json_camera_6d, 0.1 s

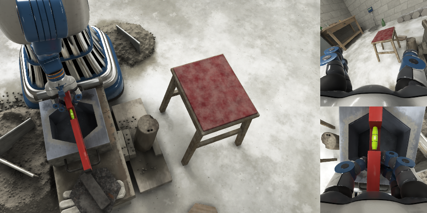R -344 -14 1027, 15 77 62, -94 31 -15, 16, tips 0 -19 115, 16 19 117, -15 20 116. L -156 -644 1232, 69 68 -25, -71 71 -2, 115, tips 0 72 116, 15 -71 117, -15 -71 117. Camera 1069, 4 -47 -88
{"right": {"position": [-0.344, -0.014, 1.027], "rotation": [0.311, 0.557, -0.770, -0.938, 0.310, -0.155], "gripper": 0.016, "thumb": [0.000, -0.019, 0.115], "index": [0.016, 0.019, 0.117], "middle": [-0.015, 0.020, 0.116]}, "left": {"position": [-0.156, -0.644, 1.232], "rotation": [-0.168, -0.191, -0.967, -0.708, 0.706, -0.016], "gripper": 0.115, "thumb": [0.000, 0.072, 0.116], "index": [0.015, -0.071, 0.117], "middle": [-0.015, -0.071, 0.117]}}

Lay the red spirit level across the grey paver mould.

{"right": {"position": [-0.352, -0.009, 1.032], "rotation": [0.310, 0.553, -0.773, -0.938, 0.308, -0.156], "gripper": 0.002, "thumb": [-0.001, -0.007, 0.109], "index": [0.015, 0.005, 0.108], "middle": [-0.011, 0.008, 0.110]}, "left": {"position": [-0.156, -0.644, 1.232], "rotation": [-0.168, -0.191, -0.967, -0.708, 0.706, -0.016], "gripper": 0.115, "thumb": [0.000, 0.072, 0.116], "index": [0.015, -0.071, 0.117], "middle": [-0.015, -0.071, 0.117]}}
